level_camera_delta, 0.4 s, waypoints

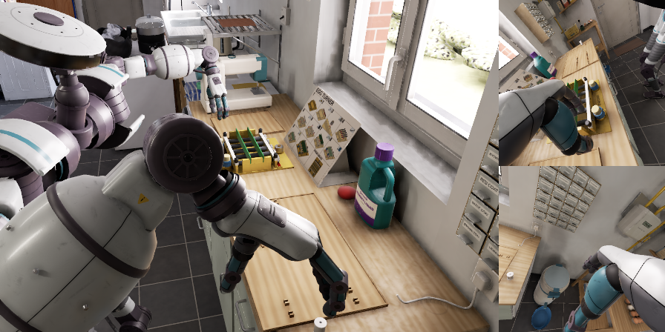R 44 444 398, 0 100 0, 99 0 -17, 119, tips 21 -14 152, 30 130 154, 6 130 155. L -140 763 1715, 1 100 -1, -50 1 86, 60, tips 21 -18 153, 30 -98 155, 6 -98 155. Base. Camera 922, 0 52 85, 100 -1 0

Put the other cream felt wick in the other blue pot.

R499499500500500500500t500500500i500500500m500500500 L494470552501464500501t500500500i500500500m500500500 B499500500
